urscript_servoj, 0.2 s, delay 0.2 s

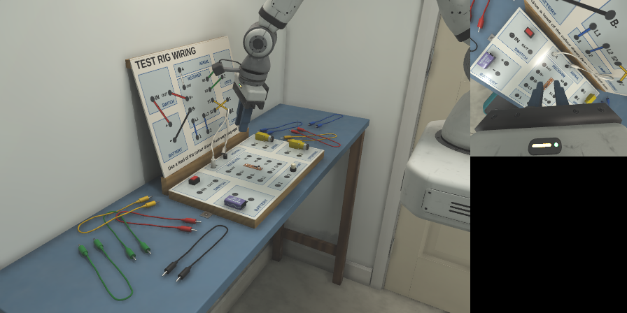R joints -11 33 115 -12 19 -28, 584 82 986, 23 -3 -97, 73 -65 19, 22. Torso joints 613. Base. Camera 91 908 1346, 48 -77 -43, -85 -53 0
servoj([-0.1839, 0.5829, 1.9988, -0.2040, 0.3395, -0.4861])
rq_move(205)
set_torso([0.613])
set_base([0.000, 0.000, 0.0000])

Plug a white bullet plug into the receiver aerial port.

servoj([-0.1632, 0.5770, 2.0647, -0.0597, 0.1086, -0.3719])
